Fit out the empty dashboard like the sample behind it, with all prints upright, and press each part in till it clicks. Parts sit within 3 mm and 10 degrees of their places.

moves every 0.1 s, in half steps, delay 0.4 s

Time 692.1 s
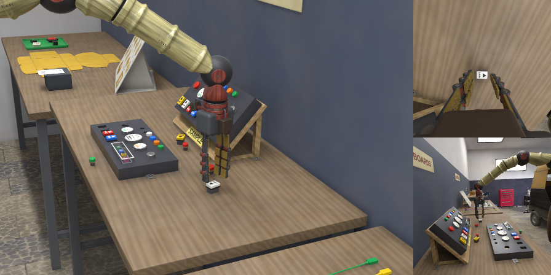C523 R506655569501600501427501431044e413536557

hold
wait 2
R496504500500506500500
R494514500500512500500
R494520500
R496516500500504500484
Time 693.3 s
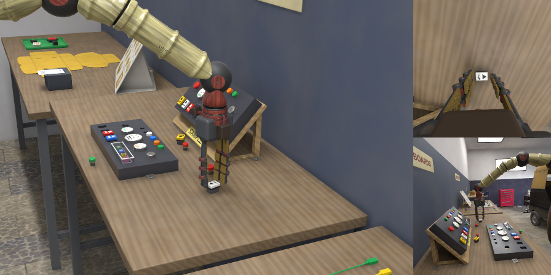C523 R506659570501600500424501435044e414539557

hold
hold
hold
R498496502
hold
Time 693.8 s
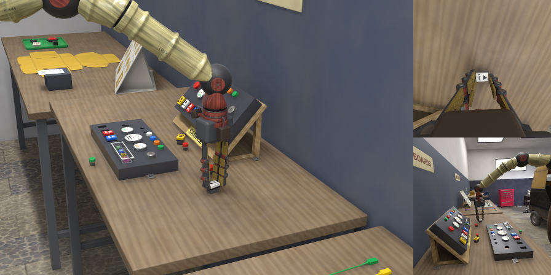C523 R506661570501600500423501436032e414539557

hold
hold
R490486507500492500500
R477470517500482500500
R452440542500458500500
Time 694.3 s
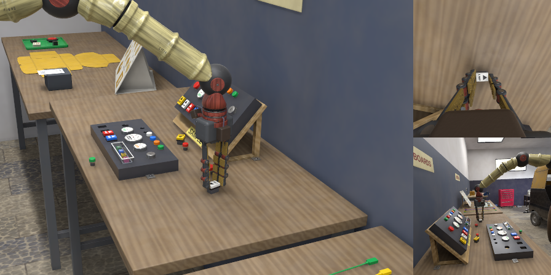C523 R506661570501600500423501436032e414539557

R427422566500436500500
R412428586500420500500
R401452593500412502500
R401478595500410502500
R401492593500408502500
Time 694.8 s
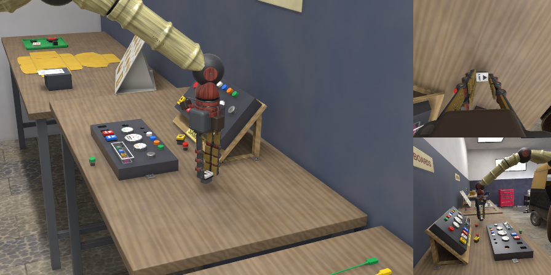C523 R499653576502600501440502420032e409532559

R399498593500408502500
R399498595500408502500
R399496597500408502500
R399498597500408502500
R399496595500408500500
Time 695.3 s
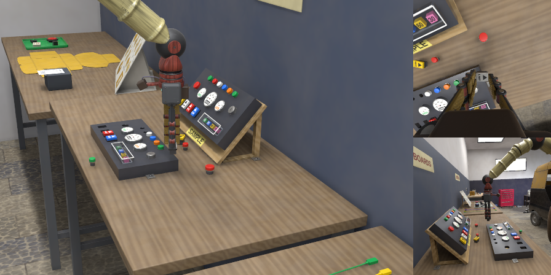C523 R474645600502600501516500401032e393515570

R399498593502408500500
R401496595502408502500
R401498593500408502500
R407504589500412502500
R414510582502420502500
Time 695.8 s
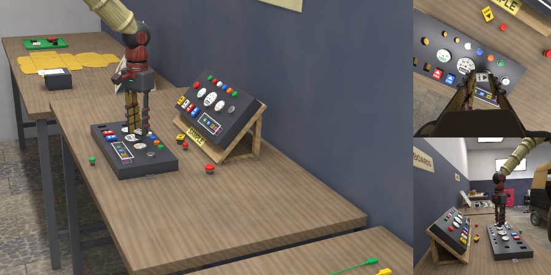C523 R447645626502600500585499447032e379508582

R433516565502436502500
R450522546502454500500
R471516525502474500500
R488506509502488502500
R496498502502494502500
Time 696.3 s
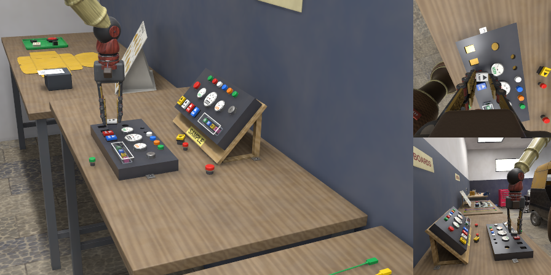C523 R423646650501600500597499523032e367506594

hold
hold
hold
hold
hold
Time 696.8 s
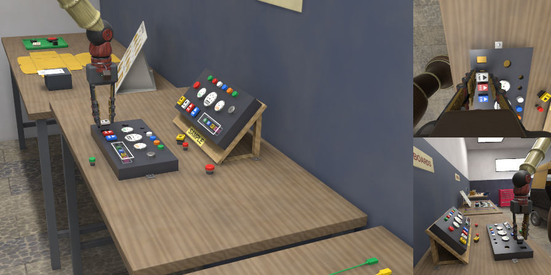C523 R417650655500600501591499540032e365508598

R502498494
R504498494
R502498494
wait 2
R498500498
R500504498
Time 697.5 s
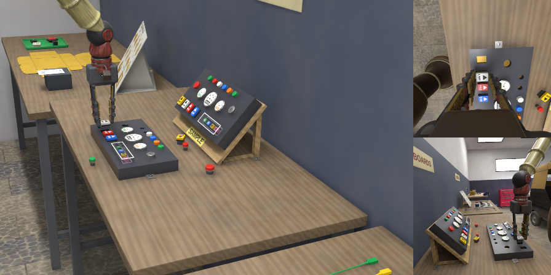C523 R417650655500600501592499540032e365508598

R500508496
R500510496
R498512496
R498512498
R498518496
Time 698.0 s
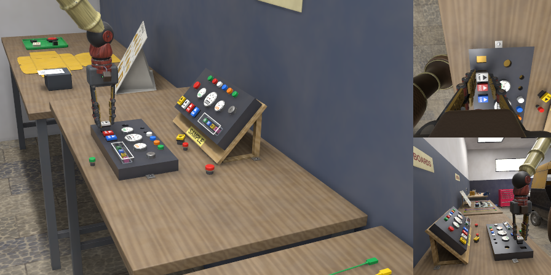C523 R418651655500600501592499540032e366509598

R500524496
hold
hold
R498508496
R498494496
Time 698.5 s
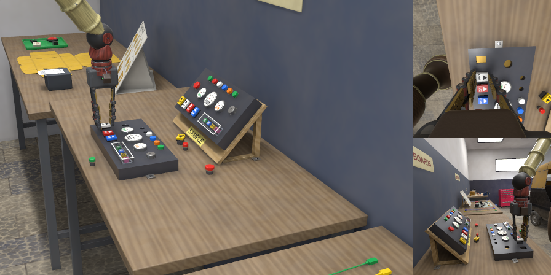C523 R418652655501600501592499540032e366510599

R498488496500500500500
R498482496
hold
hold
hold
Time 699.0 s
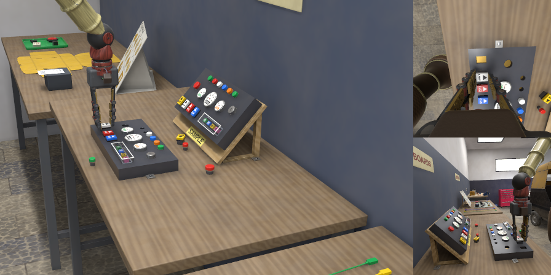C523 R418652655500600501592500540032e366510599

hold
hold
R500496498
hold
R500500498
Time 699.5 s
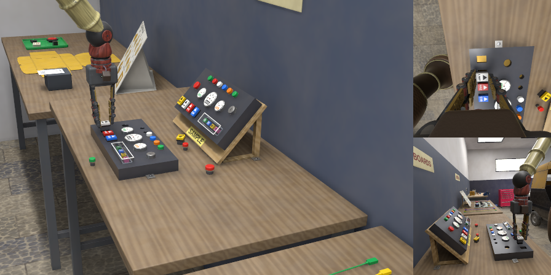C523 R417650654501600501592499540032e365508598

R500504498
R500508496
R498510496
R498512496
R498514498
R500520498
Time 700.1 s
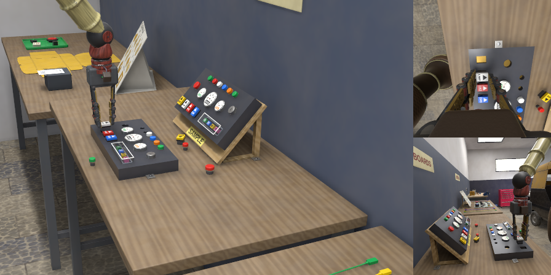C523 R418651655501600501592499540032e366509598

R500518498
hold
R500500496
hold
hold
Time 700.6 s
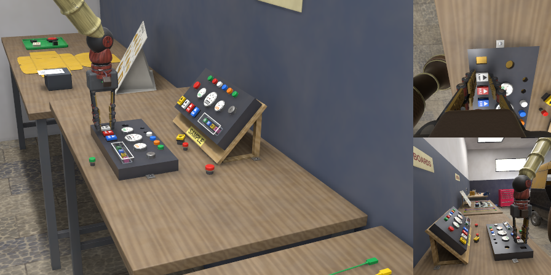C523 R417655655501600501592499540032e367511600

R500510496
R500518496
R500526496
R500530498
R500532496
hold
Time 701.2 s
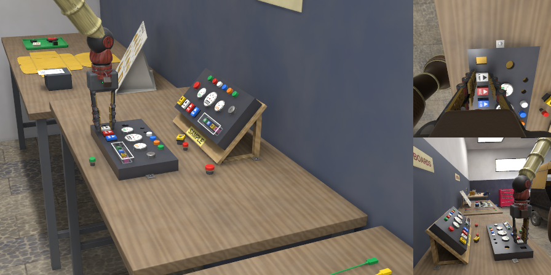C523 R417655655500600501592499540032e367511600

hold
R500514496
R500500496
R500494496
R500490496
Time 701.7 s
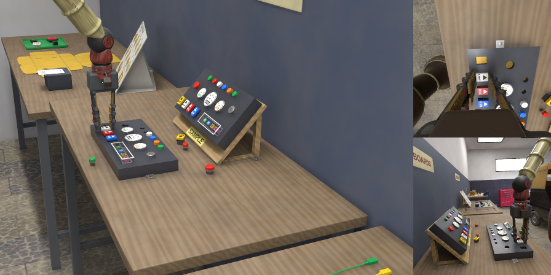C523 R417655655500600501592499540032e368513601

hold
hold
hold
R500494498500500500510
R500496498500500500506
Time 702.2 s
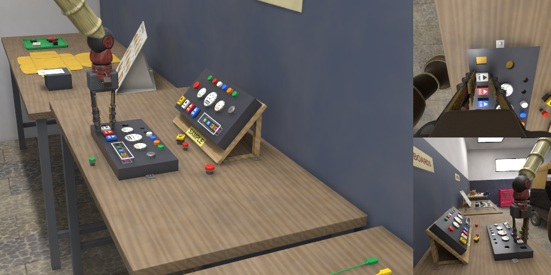C523 R417655655500600501592500540032e367511600

hold
hold
hold
hold
hold
hold
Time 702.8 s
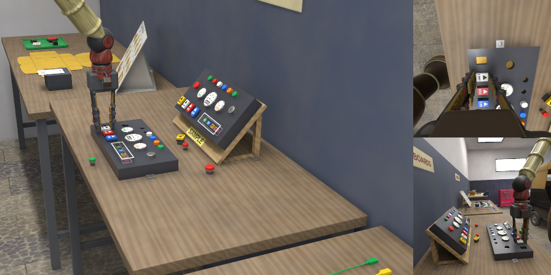C523 R417655655500600501592499540032e367511600

hold
R498486496
R498474492
R499472476
R499478450502500500493
R496488412
R496492380500500500500
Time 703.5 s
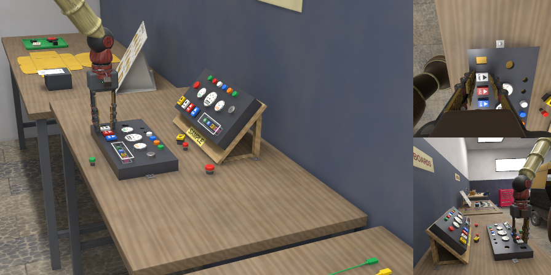C523 R417655655500600500592499540038e367511600

R495496364
R495496366
R496498382
R497498402
R497498434
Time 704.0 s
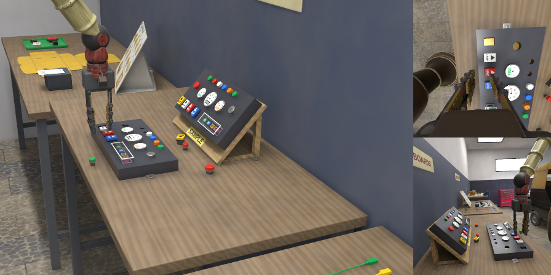C523 R417650638501600502592499540038e364503589

R498498460
R499500482
R498506494
R498516498
R498526498
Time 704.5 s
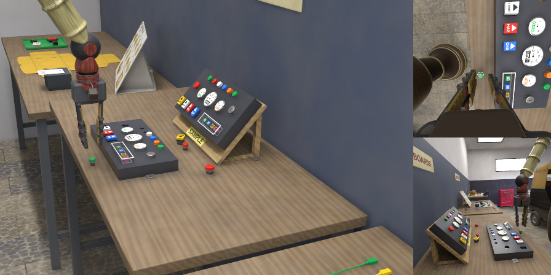C523 R416650609501600502592499540031e362498574

R500522498
R500512500
hold
hold
R498496498
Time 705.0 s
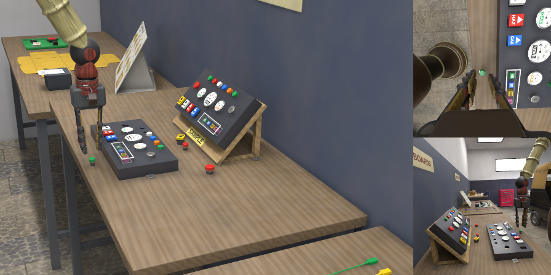C523 R416654607501600501592499540031e365499575

hold
R500500498
R500506498
R498514498
R498520498
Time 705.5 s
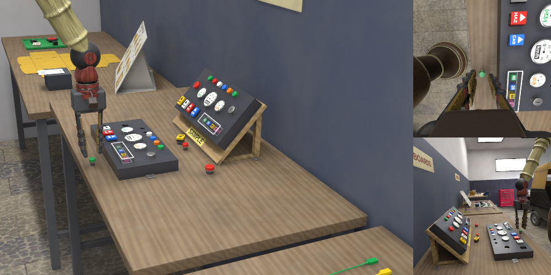C523 R416656607501600501592499540031e365500575

R498520498500500500484
R500512498
R500506498
R498500498
hold
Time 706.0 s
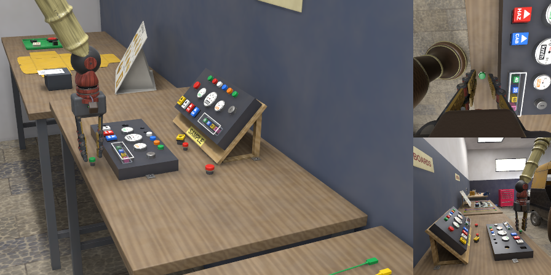C523 R416660607501600501592499540031e367502577

hold
R498498498500500500490
R500498498500500500490
R500496500500500500491
hold
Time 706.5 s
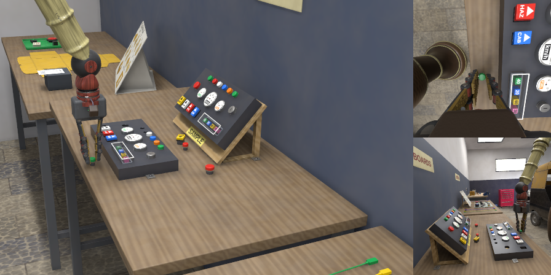C523 R416662607501600501592499540019e369504577

hold
R498498498
hold
hold
hold
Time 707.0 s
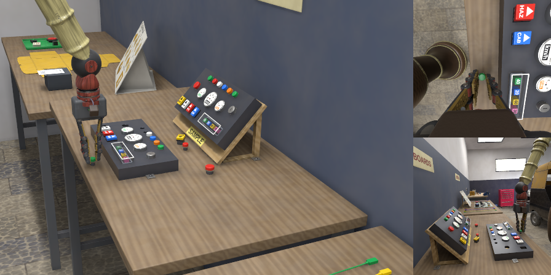C523 R416662607500600501592499540018e369504577

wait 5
R498496500
hold
hold
R498498498
R498496498
R502486502500502500500
R507470512500508500500
R522442541500524500500
R538424572500540500500
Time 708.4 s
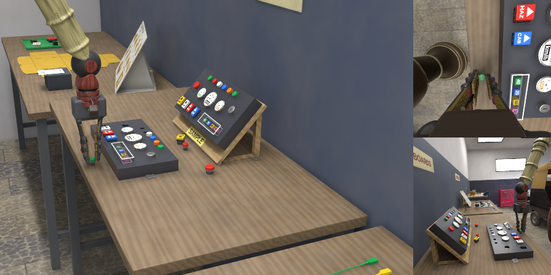C523 R416662607500600501592499540018e369504577

R555436601500554500500
R564462615500562500500
R570484622502566500500
R568494622502566500500
R562504613502562498500
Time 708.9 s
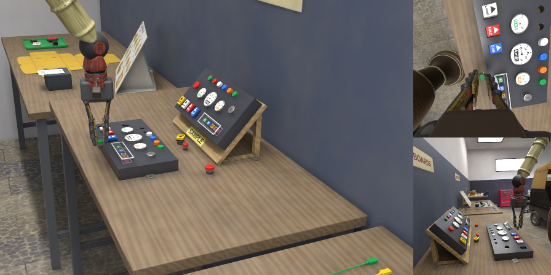C523 R422649618501600500598499519018e366500579

R557508605502558498500
R546514584504548498500
R535518562504536498500
R520512535502522498500
R509502514502510498500
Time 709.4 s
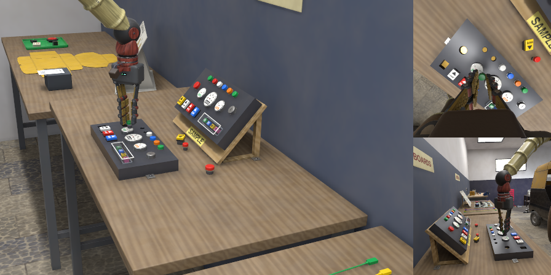C523 R440647651500600499592500462018e375512595

R502498502
hold
hold
R502498498
hold
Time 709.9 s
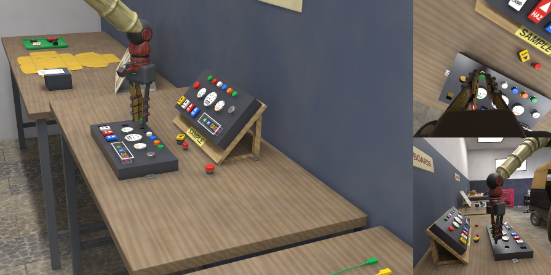C523 R447650663501600501581500441018e381522603

R498500496
R496504494
R498508494
R500508496
R500510498
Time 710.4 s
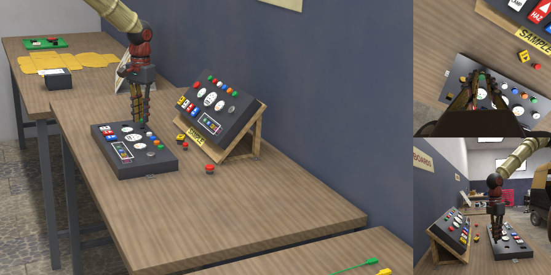C523 R447651663501600501581500441018e381523604

R498512498
R498512498
R498508496
hold
R498502496
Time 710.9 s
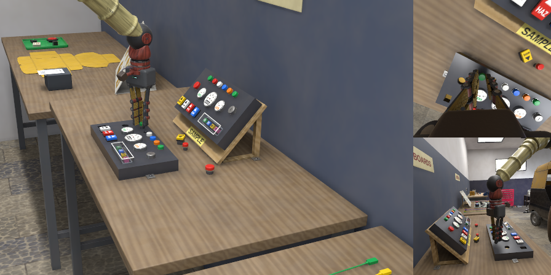C523 R447654663501600501581500441018e382524604

hold
hold
R498512498
R498520498
R498528498
R498534498
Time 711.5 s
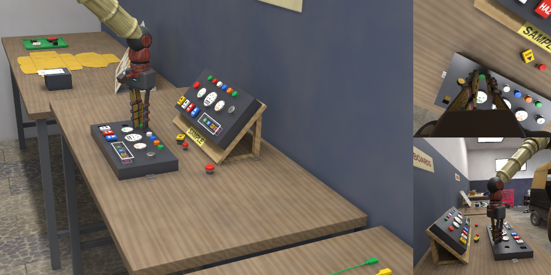C523 R447655663501600501581500441018e382525604

R498536498
hold
hold
R498516498
R498500498
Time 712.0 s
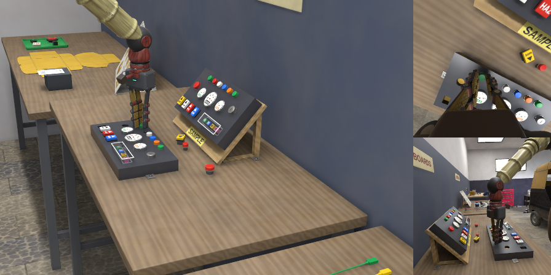C523 R447655663501600501581500441018e383526605

R498494498
R498490498
hold
hold
hold
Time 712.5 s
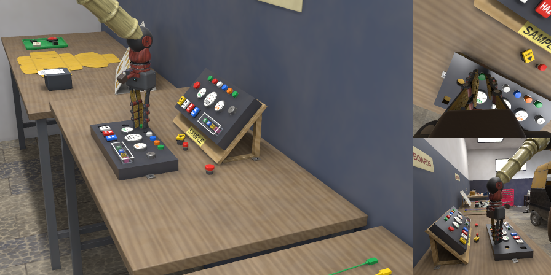C523 R447655663500600501581500441018e383526605

R498494498500500500510
R498496498500500500506
hold
hold
hold
hold
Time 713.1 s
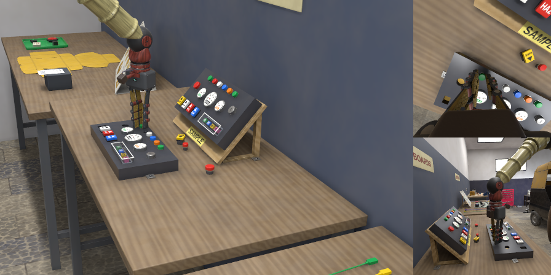C523 R447655663501600501581500441018e382525604

hold
hold
hold
hold
hold
R500498496
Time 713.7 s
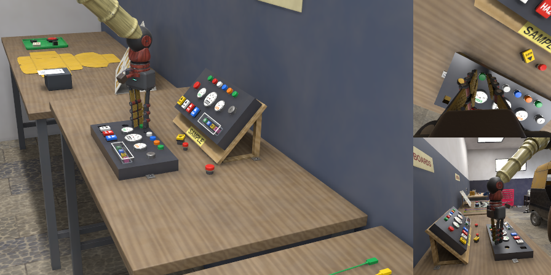C523 R447655663501600501581500441024e382525604

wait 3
R498486498
R500476496
R506470492
R517474487500498500507
R543484472500492500500
R570494454500486500500
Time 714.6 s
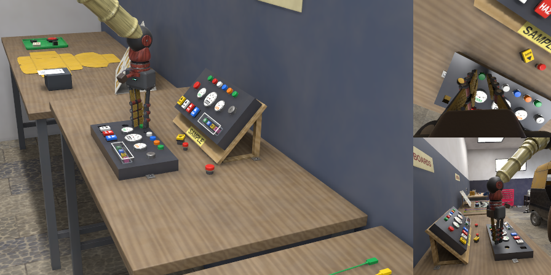C523 R447654663501600501581500441024e382525604

R593498439500482500500
R602500433502480500500
R598510433500480500500
R589518440500482498500
R568522453500484498500
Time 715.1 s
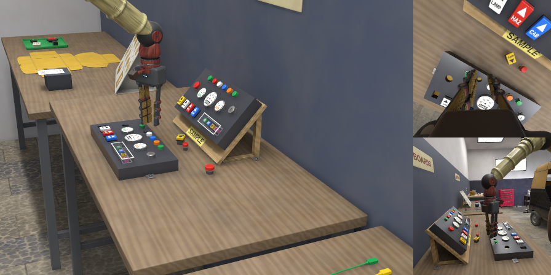C523 R458650656501600501585500447031e386525601

R548518468500488498500
R525510481
R510500491
hold
R498494500
